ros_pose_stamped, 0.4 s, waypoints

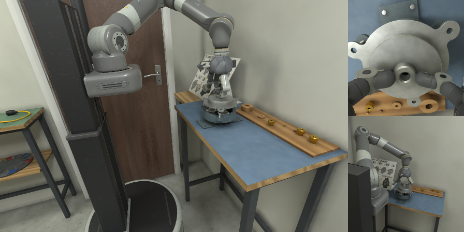R 512 -60 125, 2 0 -100, 12 99 1, 26, tips 0 -27 158, 30 101 174, 0 23 160, -30 103 173. Camera 176 -758 372, 15 90 -41, 98 -19 -7
pose: {position: {x: 0.5118, y: -0.0597, z: 0.1246}, orientation: {x: 0.062, y: 0.998, z: 0.002, w: 0.011}}
gripper: {position: 0.0264}
thumb: {thumb_x: 0.0000, thumb_y: -0.0269, thumb_z: 0.1579}
index: {index_x: 0.0303, index_y: 0.1012, index_z: 0.1744}
middle: {middle_x: 0.0000, middle_y: 0.0228, middle_z: 0.1605}
ring: {ring_x: -0.0303, ring_y: 0.1031, ring_z: 0.1733}

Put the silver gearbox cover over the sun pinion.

pose: {position: {x: 0.5115, y: -0.0599, z: 0.1155}, orientation: {x: 0.075, y: 0.997, z: 0.008, w: 0.012}}
gripper: {position: 0.0115}
thumb: {thumb_x: 0.0000, thumb_y: -0.0126, thumb_z: 0.1504}
index: {index_x: 0.0303, index_y: 0.1069, index_z: 0.1703}
middle: {middle_x: 0.0000, middle_y: 0.0006, middle_z: 0.1478}
ring: {ring_x: -0.0303, ring_y: 0.1080, ring_z: 0.1695}
